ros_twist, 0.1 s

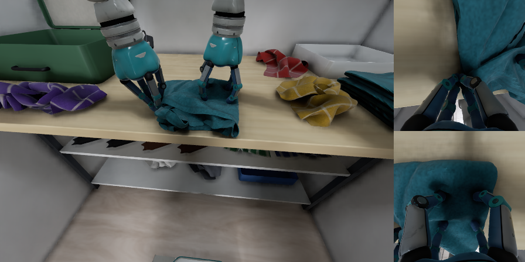R 507 -15 831, 6 5 -100, -71 -70 -7, 70, tips 0 -41 123, 41 0 123, 0 42 124, -41 0 123. L 438 130 826, 7 -17 -98, 70 -69 16, 0, tips 0 6 125, 5 0 126, 0 -5 127, -7 0 125. Base. Head 5 42. Camera 161 7 1000, 74 7 -67, 9 -100 0

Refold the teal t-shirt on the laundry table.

right_twist: {linear: {x: 0.000, y: 0.000, z: 0.000}, angular: {x: 0.00, y: 0.00, z: 0.00}}
right_gripper: {position: 0.070}
right_thumb: {thumb_x: 0.000, thumb_y: 0.000, thumb_z: 0.000}
right_index: {index_x: 0.000, index_y: 0.000, index_z: 0.000}
right_middle: {middle_x: 0.000, middle_y: 0.000, middle_z: 0.000}
right_ring: {ring_x: 0.000, ring_y: 0.000, ring_z: 0.000}
left_twist: {linear: {x: 0.000, y: 0.000, z: 0.000}, angular: {x: 0.00, y: 0.00, z: 0.00}}
left_gripper: {position: 0.000}
left_thumb: {thumb_x: 0.000, thumb_y: 0.000, thumb_z: 0.000}
left_index: {index_x: 0.012, index_y: 0.000, index_z: 0.014}
left_middle: {middle_x: 0.000, middle_y: 0.000, middle_z: 0.000}
left_ring: {ring_x: 0.000, ring_y: 0.000, ring_z: 0.011}
cmd_vel: {linear: {x: 0.000, y: 0.000}, angular: {z: 0.00}}
head: {pan: 0.00, tilt: 0.00}
